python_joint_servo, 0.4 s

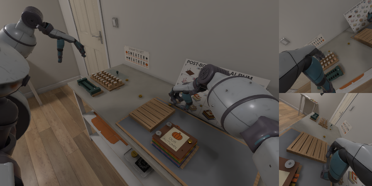R joints 130 42 -90 92 115 -59 -37, 794 -69 889, 0 3 -100, 17 99 3, 14, tips 24 34 133, 26 82 135, 9 54 93. L joints 8 78 73 125 89 -98 23, 491 526 1084, 0 0 -100, -100 0 0, 119, tips 21 14 152, 30 -130 154, 6 -130 154. Torso joints 265. Base. Camera 279 -374 1353, 53 65 -55, 76 -65 -3
right.servo_j([2.268, 0.735, -1.574, 1.597, 2.001, -1.033, -0.640])
right.gripper.move(0.014)
right.move_thumb(0.024, 0.034, 0.133)
right.move_index(0.026, 0.082, 0.135)
right.move_middle(0.009, 0.054, 0.093)
left.servo_j([0.143, 1.356, 1.266, 2.176, 1.560, -1.711, 0.403])
left.gripper.move(0.119)
left.move_thumb(0.021, 0.014, 0.152)
left.move_index(0.030, -0.130, 0.154)
left.move_middle(0.006, -0.130, 0.154)
torso.move(0.265)
base.move(0.000, 0.000, 0.000)

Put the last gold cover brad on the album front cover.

right.servo_j([2.252, 0.536, -1.571, 1.374, 2.012, -1.038, -0.692])
right.gripper.move(0.013)
right.move_index(0.025, 0.082, 0.135)
right.move_middle(0.009, 0.054, 0.092)
left.servo_j([0.143, 1.356, 1.265, 2.176, 1.560, -1.710, 0.403])
